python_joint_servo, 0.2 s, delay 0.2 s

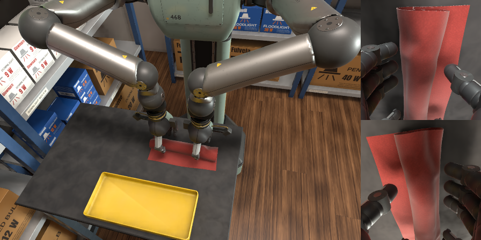R joints 98 20 -115 114 -64 -2 4, 425 -53 49, 0 6 -100, -100 4 0, 56, tips 0 -38 145, 23 36 146, 0 36 146, -23 36 147. L joints 100 22 -117 115 -63 -1 -3, 429 70 49, 0 -5 -100, 100 -5 0, 56, tips 0 38 145, 23 -36 147, 0 -35 147, -23 -36 146. Torso joints 701. Base. Camera 877 170 796, -58 -20 -79, -23 97 -8
right.servo_j([1.716, 0.352, -2.003, 1.995, -1.111, -0.035, 0.076])
right.gripper.move(0.056)
right.move_thumb(0.000, -0.038, 0.145)
right.move_index(0.023, 0.036, 0.146)
right.move_middle(0.000, 0.036, 0.146)
right.move_ring(-0.023, 0.036, 0.147)
left.servo_j([1.739, 0.387, -2.034, 2.006, -1.094, -0.024, -0.044])
left.gripper.move(0.056)
left.move_thumb(0.000, 0.038, 0.145)
left.move_index(0.023, -0.036, 0.147)
left.move_middle(0.000, -0.035, 0.147)
left.move_ring(-0.023, -0.036, 0.146)
torso.move(0.701)
base.move(0.000, 0.000, 0.000)

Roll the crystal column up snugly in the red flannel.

right.servo_j([1.702, 0.187, -2.129, 2.233, -1.201, -0.622, 0.472])
right.gripper.move(0.055)
right.move_thumb(0.000, -0.037, 0.145)
right.move_middle(0.000, 0.036, 0.147)
left.servo_j([1.712, 0.289, -2.158, 2.268, -1.116, -0.665, 0.271])
left.gripper.move(0.055)
left.move_thumb(0.000, 0.037, 0.145)
left.move_index(0.023, -0.037, 0.146)
left.move_middle(0.000, -0.036, 0.147)
left.move_ring(-0.023, -0.035, 0.146)
torso.move(0.703)
